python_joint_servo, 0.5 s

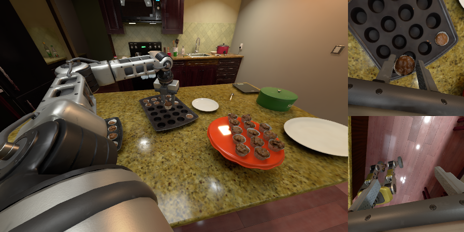R joints 10 136 15 98 140 -104 17, 300 -355 397, 0 0 -100, 0 -100 0, 110. L joints 120 81 -116 94 -94 85 44, 431 500 144, 18 12 -98, 53 -85 0, 42. Torso joints 465. Base. Head 49 35. Camera 97 67 441, 53 62 -58, 76 -65 0
right.servo_j([0.170, 2.369, 0.269, 1.719, 2.451, -1.811, 0.304])
right.gripper.move(0.110)
left.servo_j([2.098, 1.419, -2.027, 1.637, -1.643, 1.480, 0.769])
left.gripper.move(0.042)
torso.move(0.465)
base.move(0.000, 0.000, 0.000)
head.move(0.861, 0.620)

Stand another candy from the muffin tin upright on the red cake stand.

right.servo_j([0.170, 2.369, 0.269, 1.718, 2.451, -1.812, 0.304])
left.servo_j([2.131, 1.223, -1.999, 1.858, -1.565, 1.543, 1.189])
left.gripper.move(0.040)
